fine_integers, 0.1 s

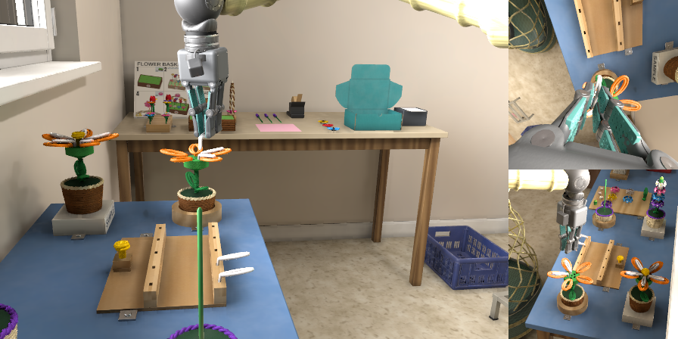R 703 -285 215, -4 -12 -99, 96 -26 -1, 11. Camera 516 585 377, 10 -96 -27, -99 -11 2
70267,-28523,21514,24375,18638,-1554,1066

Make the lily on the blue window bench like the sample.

72745,-33117,21870,21448,21555,-1501,0
